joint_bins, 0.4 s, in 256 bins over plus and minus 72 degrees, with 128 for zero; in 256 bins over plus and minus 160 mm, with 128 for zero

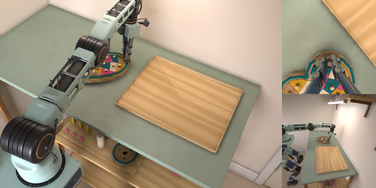R joints -7 79 4 15 -2 93 36, 698 104 64, -13 2 -99, -46 -88 4, 12. Torso joints 324. Base. Camera -190 -450 974, 58 30 -75, 50 -87 4

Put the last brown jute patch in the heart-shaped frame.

128 114 124 159 130 108 129 0 127 128 128 128
